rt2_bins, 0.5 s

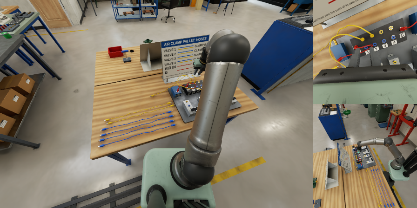R 649 -158 202, 24 1 -97, 1 -100 -1, 24. Base. Head 0 55. Camera 4 150 712, 58 0 -82, 0 -100 0

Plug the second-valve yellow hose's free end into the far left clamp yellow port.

0 114 199 136 129 195 69 198 128 128 128 128 128
